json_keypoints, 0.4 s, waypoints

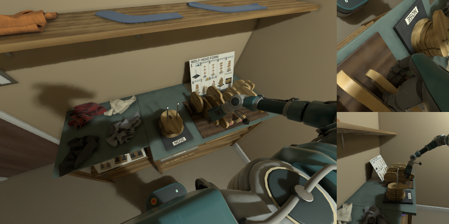R 409 -454 101, 40 -34 -85, -1 93 -38, 28, tips 16 25 125, 24 69 126, 6 69 126, -10 40 65, -21 39 60. Base. Head -20 53. Camera 121 -32 719, 56 -20 -80, -34 -94 0
{"arm": {"points": [360.2, -413.1, 203.0, 408.7, -476.4, 110.2, 408.4, -431.6, 92.0], "thumb": [15.5, 25.4, 124.7], "index": [24.2, 68.6, 125.9], "middle": [6.2, 68.7, 125.5], "ring": [-9.6, 39.9, 64.8], "little": [-21.0, 38.5, 59.5]}, "base": [0.0, 0.0, 0.000], "head": [-0.351, 0.930]}

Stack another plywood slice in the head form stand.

{"arm": {"points": [360.2, -413.0, 225.9, 408.7, -476.3, 133.1, 408.4, -431.7, 115.0], "thumb": [15.5, 25.7, 124.6], "index": [24.2, 68.5, 125.9], "middle": [6.1, 68.8, 125.5], "ring": [-9.7, 39.9, 65.5], "little": [-20.7, 38.6, 59.6]}, "head": [-0.350, 0.929]}
